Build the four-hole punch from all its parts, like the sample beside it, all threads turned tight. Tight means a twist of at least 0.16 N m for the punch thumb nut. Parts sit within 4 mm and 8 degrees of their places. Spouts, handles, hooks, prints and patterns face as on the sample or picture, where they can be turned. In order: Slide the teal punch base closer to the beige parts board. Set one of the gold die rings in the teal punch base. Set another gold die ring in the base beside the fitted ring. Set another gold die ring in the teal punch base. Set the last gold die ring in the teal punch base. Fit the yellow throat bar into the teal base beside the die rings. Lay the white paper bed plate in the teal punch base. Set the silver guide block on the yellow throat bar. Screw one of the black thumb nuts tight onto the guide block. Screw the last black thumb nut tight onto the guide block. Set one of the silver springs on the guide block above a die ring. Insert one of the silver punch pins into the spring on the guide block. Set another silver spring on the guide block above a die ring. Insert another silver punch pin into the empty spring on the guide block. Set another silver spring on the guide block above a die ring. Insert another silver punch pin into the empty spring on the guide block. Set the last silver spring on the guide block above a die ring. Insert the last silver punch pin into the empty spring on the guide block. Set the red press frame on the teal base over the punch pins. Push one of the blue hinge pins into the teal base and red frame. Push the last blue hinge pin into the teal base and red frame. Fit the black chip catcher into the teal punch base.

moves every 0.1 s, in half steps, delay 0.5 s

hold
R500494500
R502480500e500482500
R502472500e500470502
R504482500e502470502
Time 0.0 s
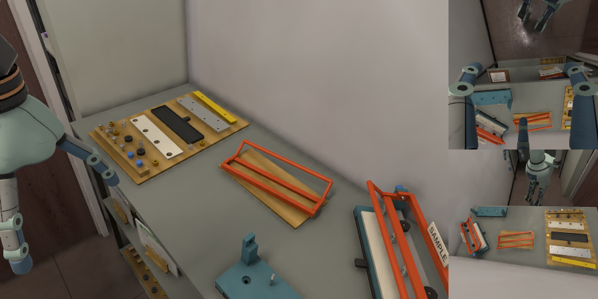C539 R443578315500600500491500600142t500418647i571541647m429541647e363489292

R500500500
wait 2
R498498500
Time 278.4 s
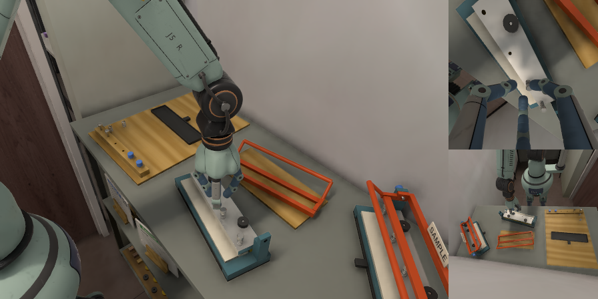C539 R496628366502600498583497445025t500479646i518511646m482510646e441498351

R434500585
R434500583502498502500
R434500585
R436500583502498502500
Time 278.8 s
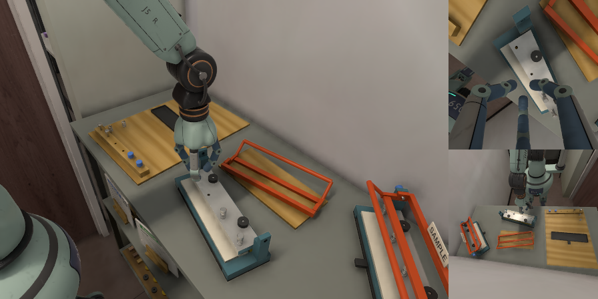C539 R483623383502600498584498446025t500479646i518511646m482510646e432494355

R434500583
R434502583
R436502583502498502500
R436502583
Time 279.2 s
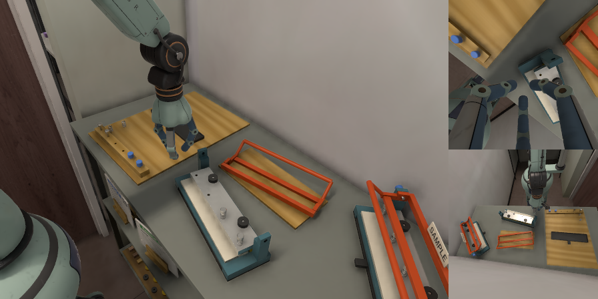C539 R468623401502600498585498447025t500479646i518511646m482510646e427494361

R436510581
R436518581502498502500
R438528579
R441536576502498502500
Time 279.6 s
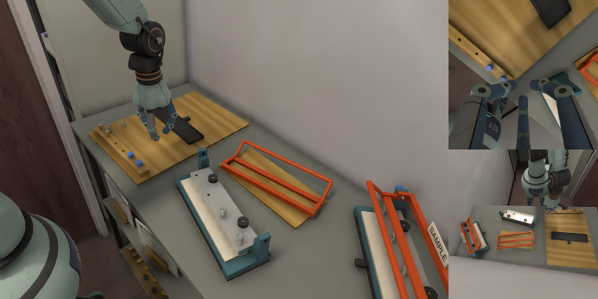C539 R454623419501600498585498448025t500479646i518511646m482510646e423496369

R443542574
R441544574
R441544572502498502500
R447542568
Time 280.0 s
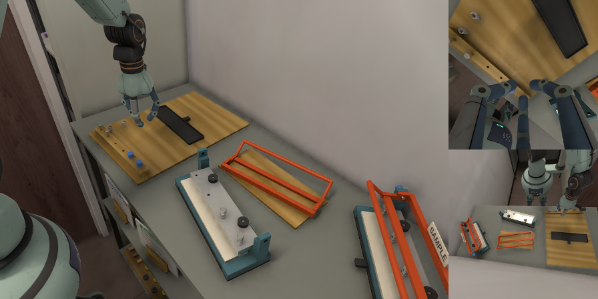C539 R439625437501600499586499449025t500479646i518511646m482510646e419500380

R457534555
R468526541
R482514524
R491506511
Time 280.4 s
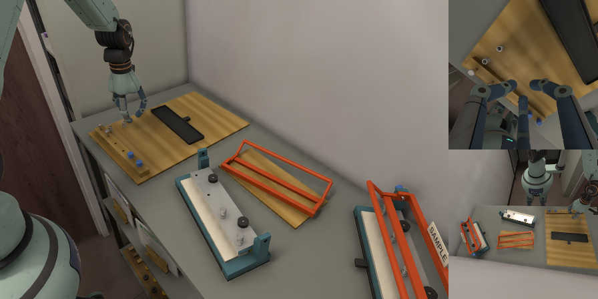C539 R426634454500600499586499450025t500479646i518511646m482510646e415510393

hold
R500500500500498500500
hold
hold
